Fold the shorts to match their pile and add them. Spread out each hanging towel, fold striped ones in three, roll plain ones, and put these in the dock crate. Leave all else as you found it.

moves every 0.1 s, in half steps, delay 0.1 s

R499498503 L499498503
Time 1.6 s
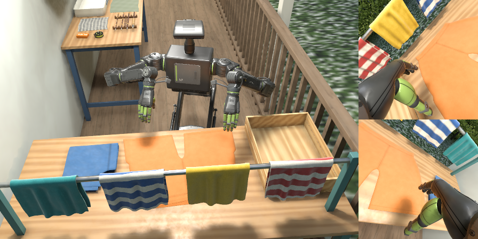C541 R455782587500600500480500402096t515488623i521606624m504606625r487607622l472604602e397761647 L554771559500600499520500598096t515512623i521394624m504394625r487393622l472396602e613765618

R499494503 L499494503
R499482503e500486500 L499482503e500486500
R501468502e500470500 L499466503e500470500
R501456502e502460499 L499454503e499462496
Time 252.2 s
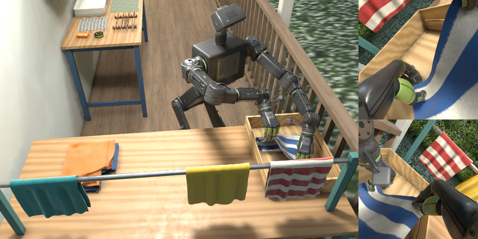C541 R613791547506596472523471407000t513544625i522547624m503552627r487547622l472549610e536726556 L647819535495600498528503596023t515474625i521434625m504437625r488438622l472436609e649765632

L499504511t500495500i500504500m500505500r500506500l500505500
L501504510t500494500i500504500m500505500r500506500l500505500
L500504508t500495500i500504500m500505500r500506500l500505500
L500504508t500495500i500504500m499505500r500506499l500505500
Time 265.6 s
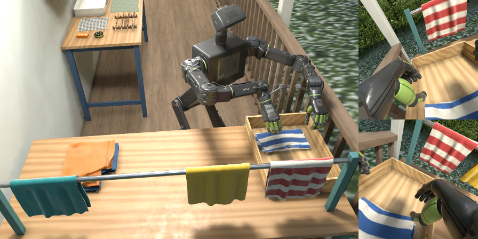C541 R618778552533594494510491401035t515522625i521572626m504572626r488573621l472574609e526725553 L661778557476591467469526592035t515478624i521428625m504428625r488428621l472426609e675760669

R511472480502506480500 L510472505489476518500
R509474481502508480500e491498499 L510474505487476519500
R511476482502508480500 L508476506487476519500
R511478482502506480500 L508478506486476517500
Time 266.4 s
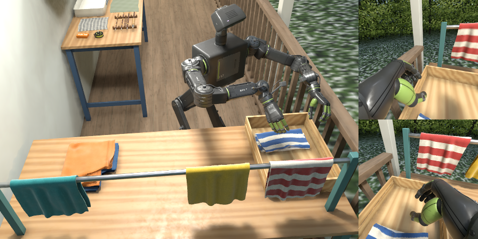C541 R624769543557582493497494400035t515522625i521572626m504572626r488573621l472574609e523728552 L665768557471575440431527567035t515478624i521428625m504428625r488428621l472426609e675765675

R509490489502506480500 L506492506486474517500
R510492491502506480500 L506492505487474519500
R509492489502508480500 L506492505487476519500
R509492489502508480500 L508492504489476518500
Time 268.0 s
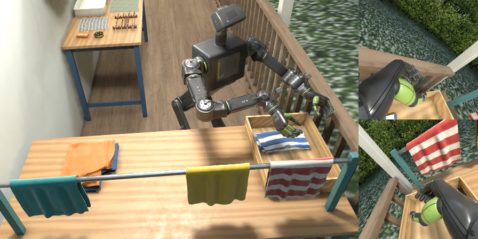C541 R637764534590539482477509403035t515522625i521572626m504572626r488573621l472574609e526750553 L676764559501534406401490495035t515478624i521428625m504428625r488428621l472426609e663784668

hold
L498496501
hold
B500500499
B502501492
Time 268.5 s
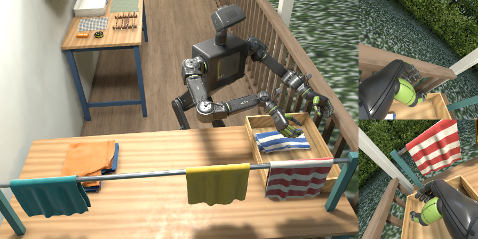C541 R637764534590539482477509403035t515522625i521572626m504572626r488573621l472574609e526751553 L676764559502534406401490494035t515478624i521428625m504428625r488428621l472426609e662784667

B504502480
B507502465
B510503452
B513504441
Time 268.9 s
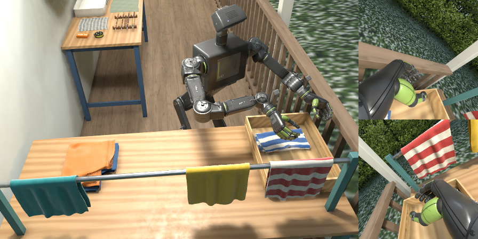C541 R629764527589539475470508405035t515522625i521572626m504572626r488573621l472574609e517751554 L669764549495534406401490502035t515478624i521428625m504428625r488428621l472426609e664784655

B514505433
B515505429
B515505428
B515505430
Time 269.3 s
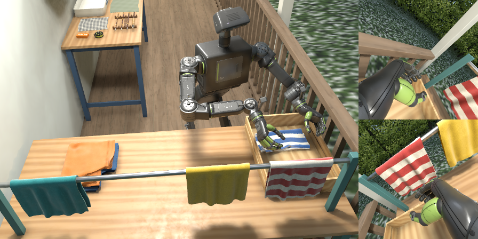C541 R603764509582539458451509413035t515522625i521572626m504572626r488573621l472574609e499751559 L647764522476534409403490522035t515478624i521428625m504428625r488428621l472426609e664784626

B514505435
B512504441
B509503453
B507502466
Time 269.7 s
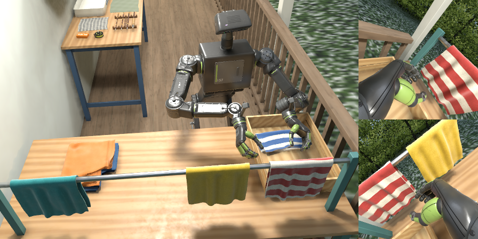C541 R577764497572539443435509424035t515522625i521572626m504572626r488573621l472574609e484751566 L622764502459534415409490540035t515478624i521428625m504428625r488428621l472426609e659784603

B504502480
hold
hold
hold
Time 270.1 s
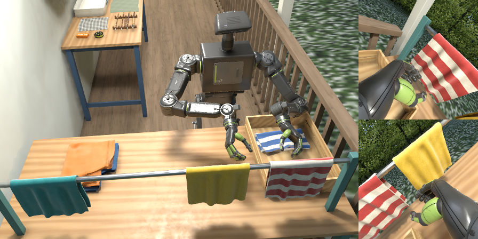C541 R569764496569539439432509428035t515522625i521572626m504572626r488573621l472574609e482751568 L615764498455534418411490545035t515478624i521428625m504428625r488428621l472426609e658784599

hold
hold
hold
hold
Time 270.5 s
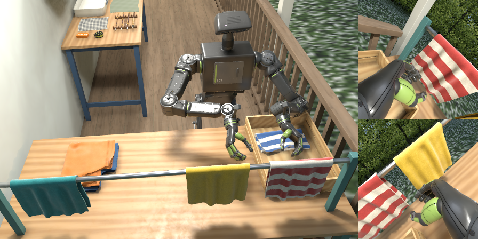C541 R569764496569539439432509427035t515522625i521572626m504572626r488573621l472574609e482751568 L615764498455534418411490545035t515478624i521428625m504428625r488428621l472426609e658784599

hold
R503498497498500501500 L511498496497500499500
R507500489494498500500e512516498 L524500490494500500500
R514502483492498500500e519532500 L539502484492500500500
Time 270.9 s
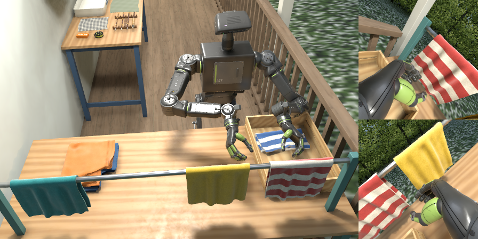C541 R571764494570537439432506427035t515522625i521572626m504572626r488573621l472574609e483752567 L619764497455532417411491545035t515478624i521428625m504428625r488428621l472426609e659784600

R519502480490498501500e525538501 L550504478489500499500
R520502477488496502500e528538502 L556502476487500500500
R519504475488496502500e525528501 L556504478487500500500
R518502476487498500500e527524500 L556500478487498500500
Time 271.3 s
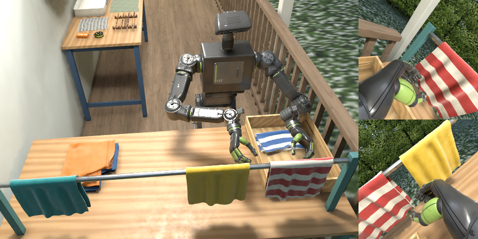C541 R575765489571534438434501425035t515522625i521572626m504572626r488573621l472574609e488759567 L629764492455526415411495546035t515478624i521428625m504428625r488428621l472426609e663784604

R518504476487498500500e530532503 L554504477487498500500
R518502476488496502500 L553502475487500498500
R518502478488496502500 L552502478487500498500
R514502483490498501500 L543502483489500499500
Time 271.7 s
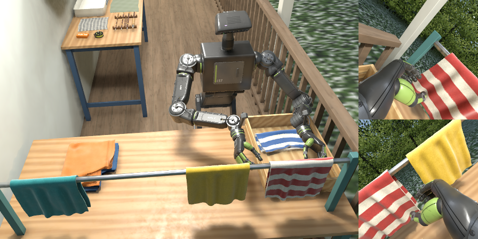C541 R579765483572529437436493424035t515522625i521572626m504572626r488573621l472574609e494763568 L641765486455518412411500546035t515478624i521428625m504428625r488428621l472426609e665784606

R509502489494500500500e520514502 L530500489494500500500
R503498495496500499500 L513498496
L502496499498498501500
hold
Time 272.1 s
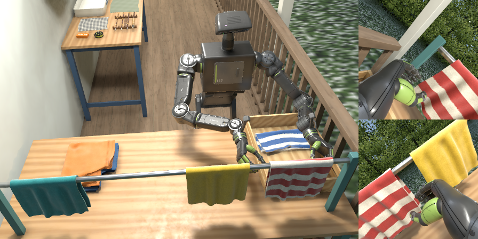C541 R581766481572527436436490424035t515522625i521572626m504572626r488573621l472574609e496765568 L646766484455515412411501546035t515478624i521428625m504428625r488428621l472426609e665784606

hold
L497496503
hold
hold
R496496501
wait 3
R499498496 L499498496
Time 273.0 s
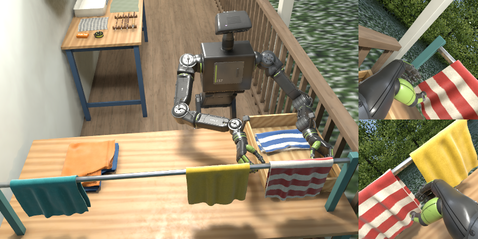C541 R581766481572527436436490424035t515522625i521572626m504572626r488573621l472574609e496765568 L646766484455515412411501545035t515478624i521428625m504428625r488428621l472426609e665784606

R501498489 L498496488
R502496480 L496496480
R505496475 L497498476
R506498473 L496498474e490486476
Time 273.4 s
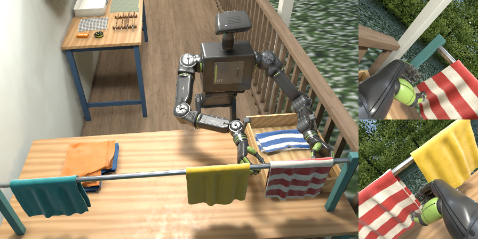C541 R582766476572527436436490424035t515522625i521572626m504572626r488573621l472574609e499764567 L646766479455515412411501545035t515478624i521428625m504428625r488428621l472426609e663784603

R504498474 L496498474e490486476
R505498475 L499494475e484490476
R504498474 L498496473
R504496474 L498496473
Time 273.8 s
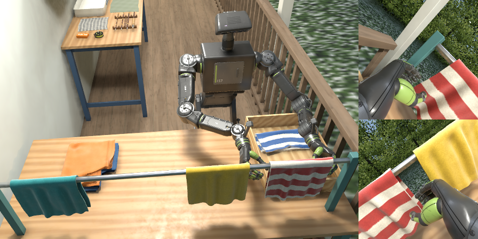C541 R584766470572527436436490423035t515522625i521572626m504572626r488573621l472574609e505763566 L646766473455515412411501545035t515478624i521428625m504428625r488428621l472426609e660781598

R504498474 L496498474
R504498480 L496496480
R502498487 L498496488
R499496496499502498500 L499496496
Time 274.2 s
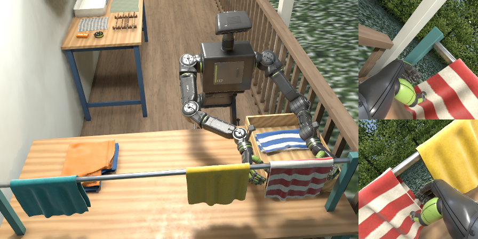C541 R585766465572527436436490423035t515522625i521572626m504572626r488573621l472574609e510761566 L645766468455515412411501545035t515478624i521428625m504428625r488428621l472426609e657779594

hold
hold
L496496501
L496496501499502498500
